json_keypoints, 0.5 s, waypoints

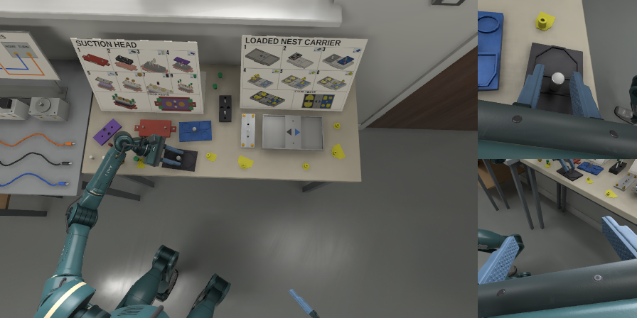R 333 -295 246, 30 85 -44, 95 -24 19, 110. L 592 233 31, 24 -78 -58, -95 -30 0, 34. Base. Camera 492 -82 1095, 19 10 -98, 47 -88 0
{"right": {"points": [296.8, -396.9, 298.0, 271.0, -279.6, 233.3, 394.8, -310.7, 258.0]}, "left": {"points": [563.0, 327.1, 99.7, 566.4, 225.4, 30.4, 618.3, 241.5, 30.6]}, "base": [0.0, 0.0, 0.000]}

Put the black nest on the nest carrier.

{"left": {"points": [562.5, 326.4, 100.5, 582.7, 230.3, 30.7, 602.1, 236.5, 30.9]}}
